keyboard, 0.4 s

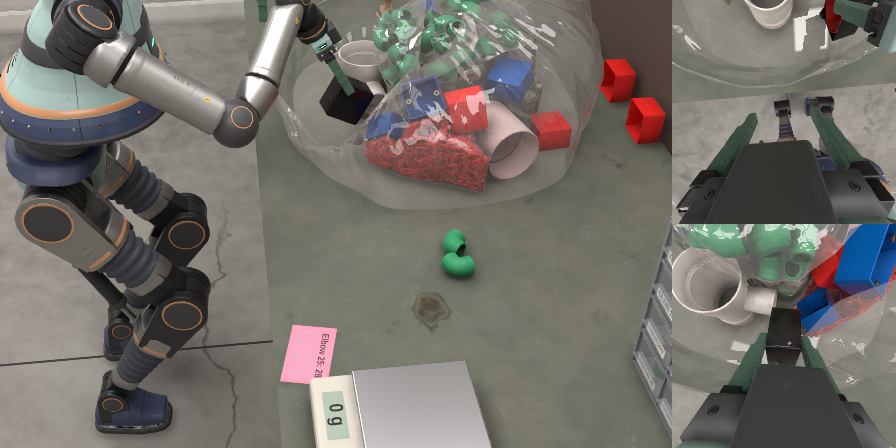R 9 973 1663, 42 89 17, 31 3 -95, 49. L -161 864 1785, -1 100 -1, 11 -1 -99, 80. Camera 1130, 0 63 78, 100 1 0

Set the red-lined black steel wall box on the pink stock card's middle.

R> a39 r38 s13 x10
